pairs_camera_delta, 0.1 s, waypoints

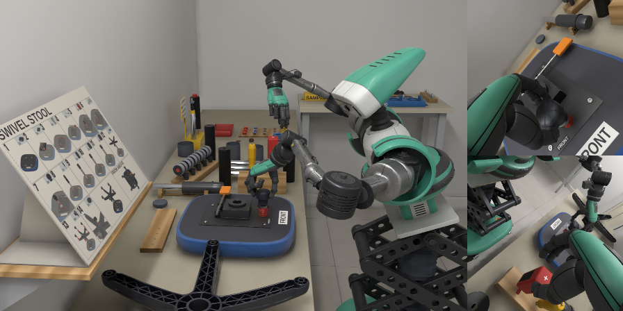R 187 -126 1913, 3 94 34, 16 33 -93, 41, tips 15 19 125, 24 74 125, 6 75 126, -10 40 66, -22 39 60. L 95 122 1601, 1 94 34, 89 14 -44, 43, tips 15 -18 124, 24 -77 126, 6 -75 126, -10 -40 66, -21 -39 59. Base. Camera 777, -2 -95 -32

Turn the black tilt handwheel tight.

R: position x=+0 y=+0 z=+0 grip=-1 thumb thumb_x=+0 thumb_y=+0 thumb_z=+0 index index_x=+0 index_y=+0 index_z=+0 ring ring_x=+0 ring_y=+1 ring_z=+0 little little_x=+0 little_y=+0 little_z=+0 | L: position x=+0 y=+1 z=-1 rotation rx=+0.7 ry=+30.7 rz=+11.2 grip=-15 thumb thumb_x=+0 thumb_y=-4 thumb_z=+0 index index_x=+0 index_y=+5 index_z=-1 middle middle_x=+0 middle_y=+3 middle_z=-1 ring ring_x=+0 ring_y=+0 ring_z=-1 little little_x=+0 little_y=+0 little_z=+0 | base forward=-1 left=+0 turn_left=+0.0
